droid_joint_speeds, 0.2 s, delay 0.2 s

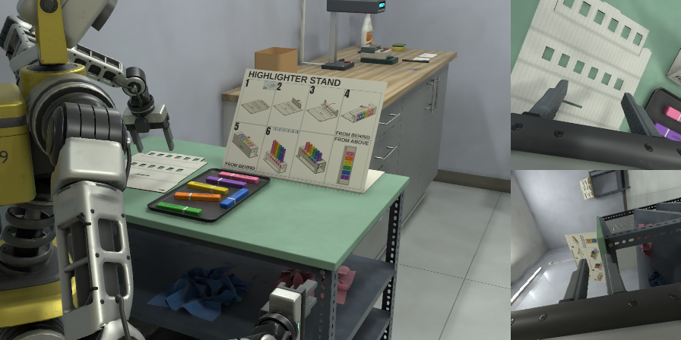R joints -13 43 -24 98 2 26 120, 424 -194 850, 79 62 0, 0 0 -100, 22. L joints 29 103 -54 105 -103 49 71, 355 563 926, 29 23 -93, 81 -57 11, 80. Torso joints 440. Base. Camera -81 -1064 1434, 39 86 -33, 91 -41 1

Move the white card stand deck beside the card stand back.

[0.00, 0.00, 0.00, 0.00, 0.00, 0.00, 0.00, 0.80, -0.01, 0.05, -0.04, 0.03, -0.06, -0.09, -0.06, 0.27, 0.000, 0.000, 0.000, 0.00]
